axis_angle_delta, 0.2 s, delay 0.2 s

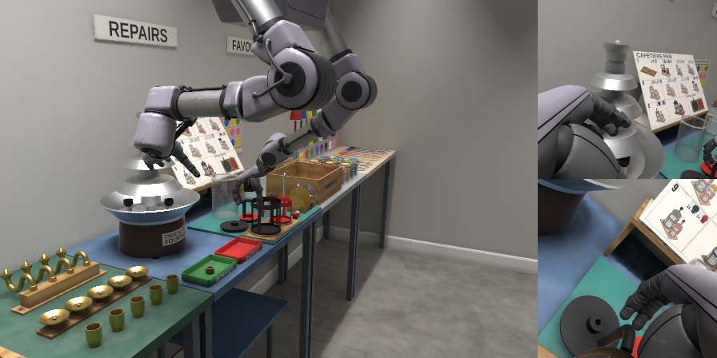R 215 -286 107, 0 -9 -100, 100 -5 1, 55, tips 15 12 124, 24 83 125, 5 81 125, -11 40 65, -27 38 59. L 200 82 302, -6 -73 -68, -92 31 -25, 96, tips 15 11 123, 26 -103 125, 5 -104 125, -16 -104 122, -40 -101 104. Base. Camera -452 935 513, 43 -88 -23, -90 -44 1

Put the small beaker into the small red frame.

right position: 0.0 0.0 2.5; gripper: 5.4; thumb: 0.0 -0.1 0.0; index: 0.0 -0.1 0.0; middle: 0.0 0.0 0.0; ring: 0.0 0.0 0.1; little: 0.0 0.0 0.0
left thumb: 0.0 0.0 0.1; index: 0.0 -0.2 0.0; middle: 0.0 0.0 0.0; ring: 0.0 0.0 0.0; little: 0.0 0.0 0.0
base: 0.0 0.0 0.0
